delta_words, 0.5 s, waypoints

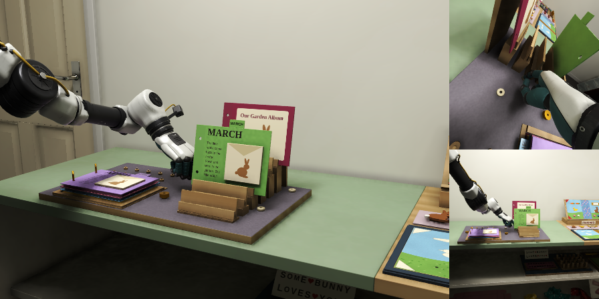R -100 369 1205, 2 100 3, 83 0 -56, 0, tips 33 78 94, 29 111 121, 5 40 64, -10 37 59, -22 37 54. Base. Camera 400, 0 23 97, 100 1 0

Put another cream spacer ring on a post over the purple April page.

R left 23 down 1 away 20 tipaway 0t500500500i500498501m500499500r500500500l500500500 B500500500
